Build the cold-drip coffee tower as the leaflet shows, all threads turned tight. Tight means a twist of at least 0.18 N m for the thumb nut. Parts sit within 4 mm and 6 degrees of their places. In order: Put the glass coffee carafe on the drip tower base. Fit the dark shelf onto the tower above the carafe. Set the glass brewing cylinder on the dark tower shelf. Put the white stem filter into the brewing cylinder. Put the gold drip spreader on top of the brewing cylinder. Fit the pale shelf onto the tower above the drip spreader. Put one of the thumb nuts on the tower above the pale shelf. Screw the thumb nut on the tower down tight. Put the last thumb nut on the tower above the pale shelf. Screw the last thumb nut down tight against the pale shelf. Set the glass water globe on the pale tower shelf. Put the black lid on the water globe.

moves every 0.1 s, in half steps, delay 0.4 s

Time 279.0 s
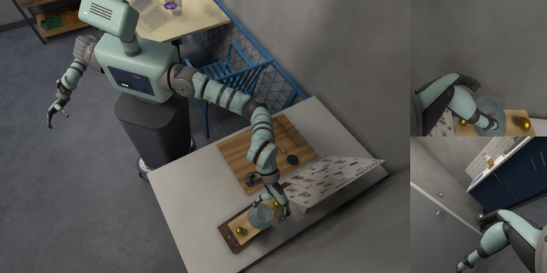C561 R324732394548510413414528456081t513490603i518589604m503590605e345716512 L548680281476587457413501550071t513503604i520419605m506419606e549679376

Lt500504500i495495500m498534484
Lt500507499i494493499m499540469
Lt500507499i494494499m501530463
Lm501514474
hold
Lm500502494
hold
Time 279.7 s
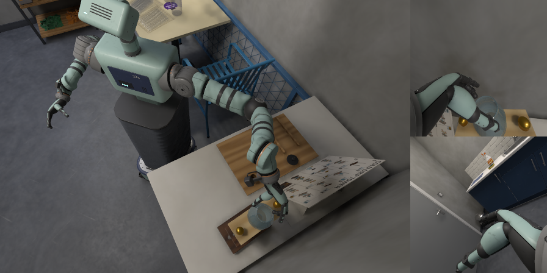C561 R325732394548510413414528456081t513490603i518589604m503590605e345716512 L548680281476587457413501549061t513508604i515413605m504455585e549679376

Lm500500497
hold
hold
L513496516500498500500t500492501i500504501
L528496531498494499500t500486501i500509501
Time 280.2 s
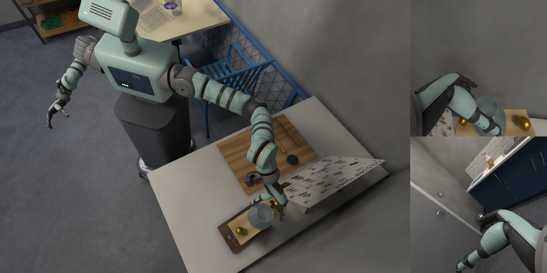C561 R325732394548510413414528456081t513490603i518589604m503590605e345716512 L548680281476587457413501549060t513511603i513412604m505464563e549679376

L544500546498492499500t500484501i500512501
L554506557500490500500t500487500i500509499
L561518566500488500500t500487500
L565528572500486500500t500486500i500505499e508564544
L565538572501484498500t500493500i500509500
L562546569501482498500t500497500i500512500
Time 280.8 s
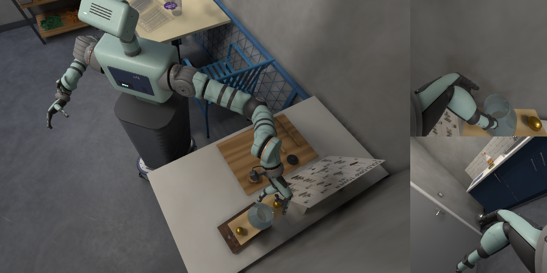C561 R324732394548510413415528456081t513490603i518589604m503590605e345716512 L555681288478587455411501545041t513497604i513424607m505463563e551685383

L560552568500482500500t500498500i500510500
L559558568498482499500i500505500
L556560564498482499500t500497500i500502500
L554562563500482500500t500494499i500507499m500500499
L552564563500482500500t500499500i500501500
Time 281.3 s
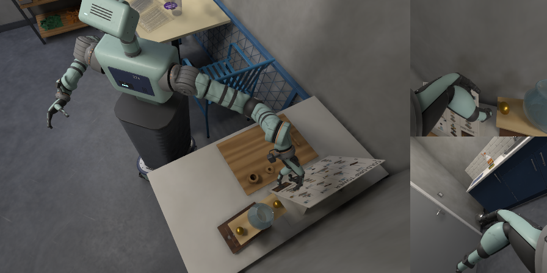C561 R325732394548510413415528456081t513490603i518589604m503590605e345717512 L573691308485586452405501532022t513485604i513436605m505463563e552702396

L550566562500480500500t500495499i500506499
L548568561500478500500t500501500i500498500
L546568560498478499500i500498500m500500501
L545570558498478499500
L545572558498478499500
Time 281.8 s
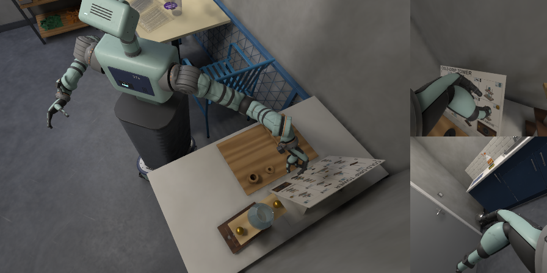C561 R325732394548510413415527456081t513490603i518589604m503590605e345717512 L590709326493585448401501515015t513481604i513442605m505463562e547716411

L545574560498478499500
L541574558500478500500
L540574555500476500500
L540576555498474499500
L539576553498474499500
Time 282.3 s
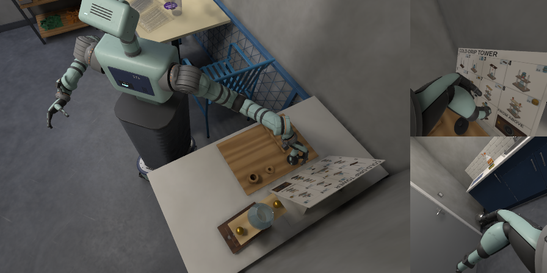C561 R325732394548510413414527456081t513490603i518589604m503590605e345717512 L604729343504584446400501495016t513481604i513440605m505464563e540727422

L536576549498476499500
L528568542498480499500
L521560533498484499500
L513544521500490500500e493504501
L504528510500494500500e497500501
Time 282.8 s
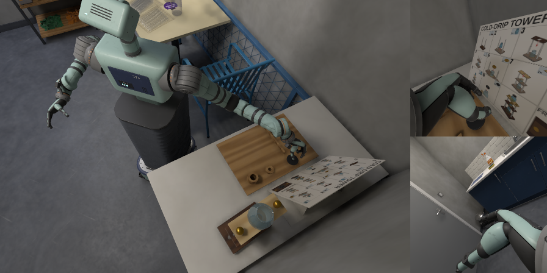C561 R325732394548510413414527456081t513490603i518589604m503590605e345717512 L616751358516583447404501472016t513481604i513440605m505463563e533733425

L501512503
hold
hold
hold
hold
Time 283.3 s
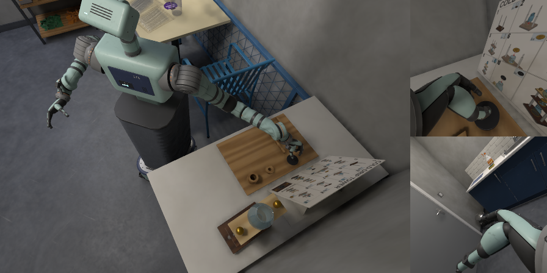C561 R325732394548510413414527456081t513490603i518589604m503590605e345717512 L620765365522583448408500462016t513481604i513440605m505463563e531735425

hold
L499496497
hold
L499496497
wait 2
L496504498
L494512498
L496520498
L496526500t500498500i500502500
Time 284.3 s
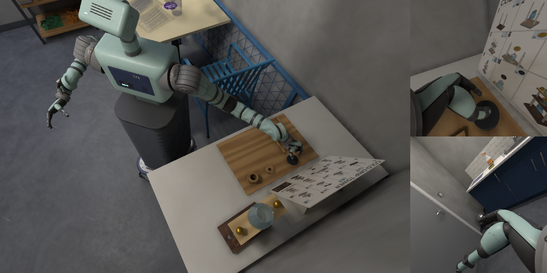C561 R325732394548510413414527456081t513490603i518589604m503590605e345717512 L621765365522583448408500462016t513481604i513440605m505463563e531734425

L496522498t500496500i500504500
L498514499
L499506502t500496500i500504500
Li500504500
L498498499t500497500i500504500
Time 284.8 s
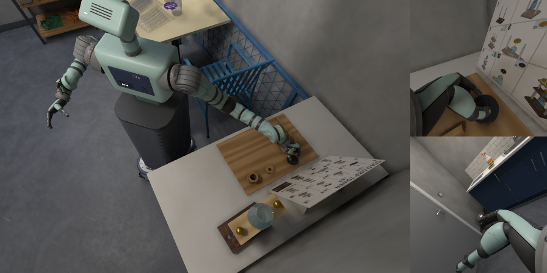C561 R325732394548510413414527456081t513490603i518589604m503590605e345717512 L620771365522582448408500462015t513480604i513441605m505463563e529736424

Li500504500
Lt500497500i500504500
Lt500497500i500505500
Li500504499m500500499
Lt501491497i502510496m500500498
